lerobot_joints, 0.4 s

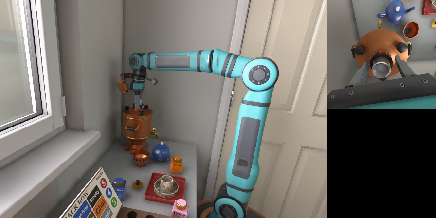R joints -7 -4 100 0 84 -29, 609 65 259, 0 0 -100, -58 81 0, 70. Camera -66 806 558, 54 -79 -30, -81 -58 8
{"j1.pos": -6.8, "j2.pos": -4.4, "j3.pos": 100.3, "j4.pos": -0.1, "j5.pos": 84.1, "j6.pos": -29.0, "grip.pos": 64}

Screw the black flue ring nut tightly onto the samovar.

{"j1.pos": -6.8, "j2.pos": -4.4, "j3.pos": 100.3, "j4.pos": -0.3, "j5.pos": 84.0, "j6.pos": -69.6, "grip.pos": 64}
